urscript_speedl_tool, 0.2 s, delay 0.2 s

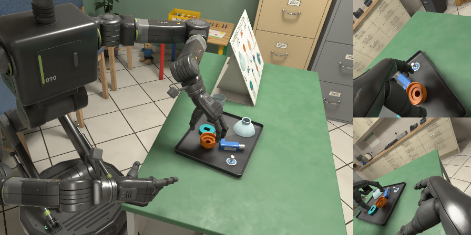R -18 627 569, 39 35 85, 91 0 -42, 72, tips 15 -12 123, 15 105 124, 6 44 75, -10 40 67, -22 39 60. L 137 646 772, 0 100 0, -86 0 51, 81, tips 15 1 124, 24 -94 125, 6 -95 125, -10 -40 66, -21 -39 59. Base. Camera 729, 4 61 79, 100 -6 0

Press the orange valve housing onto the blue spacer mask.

speedl(in_tool([0.000, 0.000, 0.000, 0.00, 0.00, 0.00]), a=5) # right
rq_move(65) # right
set_thumb([0.000, 0.000, 0.000]) # right
set_index([0.000, 0.000, 0.000]) # right
set_middle([0.000, 0.000, 0.000]) # right
set_ring([0.000, 0.000, 0.000]) # right
set_little([0.000, 0.000, 0.000]) # right
speedl(in_tool([-0.039, -0.005, -0.016, 0.03, 0.01, 0.68]), a=5) # left
rq_move(40) # left
set_thumb([0.000, 0.000, 0.000]) # left
set_index([0.000, 0.000, 0.000]) # left
set_middle([0.000, 0.000, 0.000]) # left
set_ring([0.000, 0.000, 0.000]) # left
set_little([0.000, 0.000, 0.000]) # left
set_base([0.000, 0.000, 0.00])
